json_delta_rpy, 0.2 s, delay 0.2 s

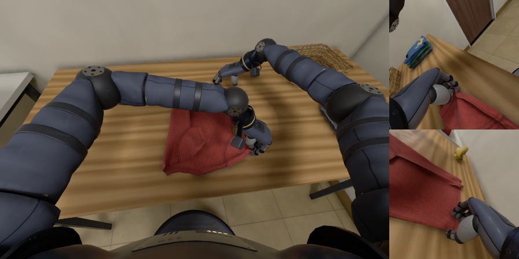R 675 -133 16, 1 4 -100, 29 96 4, 34, tips 15 22 125, 21 71 125, 4 72 125, -13 70 122, -28 71 110. L 371 -192 15, 0 3 -100, 15 99 3, 0, tips 14 -59 116, 25 -55 125, 3 -51 123, -13 -50 122, -28 -51 109. Base. Head 0 55. Camera 121 0 492, 57 0 -82, 0 -100 0

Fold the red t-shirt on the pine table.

{"right": {"position": {"x": 1.0, "y": 2.0, "z": -0.4}, "rotation": {"roll": -0.5, "pitch": -0.1, "yaw": -0.2}, "grip": 0.00, "thumb": {"thumb_x": 1.3, "thumb_y": 10.1, "thumb_z": -5.5}, "index": {"index_x": -1.0, "index_y": -7.7, "index_z": -3.0}, "middle": {"middle_x": 0.0, "middle_y": -5.2, "middle_z": -1.5}, "ring": {"ring_x": 0.0, "ring_y": -2.7, "ring_z": 0.0}, "little": {"little_x": -0.1, "little_y": -2.7, "little_z": 0.0}}}
